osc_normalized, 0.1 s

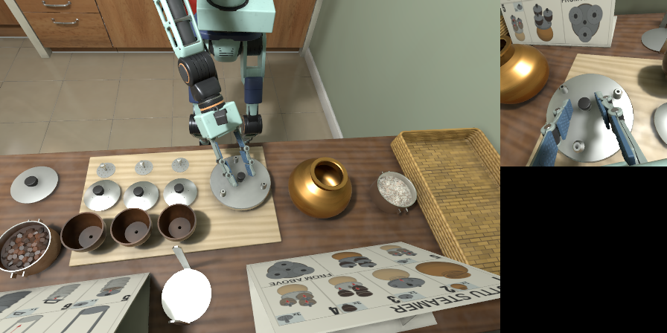R 670 15 65, 61 37 -70, 52 -85 0, 46. Camera 1025 -44 684, -52 12 -85, 8 99 9

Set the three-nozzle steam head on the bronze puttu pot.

[-0.002, -0.005, -0.003, 0.000, 0.000, 0.000, 0.85]
